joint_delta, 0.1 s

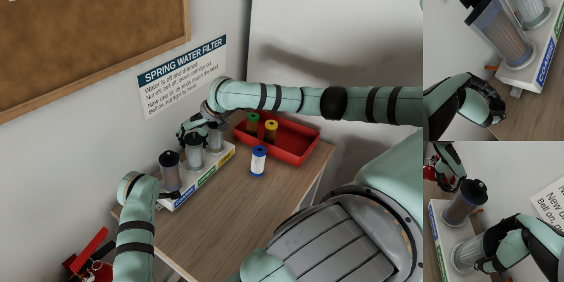R joints 72 9 -51 65 70 -75 34, 554 121 129, 0 -1 -100, 66 75 -1, 51, tips 14 7 105, 18 69 105, 4 71 105. L joints 17 48 -15 106 60 -78 43, 489 317 40, 0 0 -100, -99 14 0, 20, tips 10 -22 104, 18 -54 104, 5 -57 104. Torso joints 281. Base. Camera -13 420 670, 65 -42 -64, -55 -84 -1

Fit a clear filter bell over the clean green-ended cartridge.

R496494488518445472626485t500524497i499486498m500493499 L500500500500500500500485t504477492i499512495m500510497 B500500500
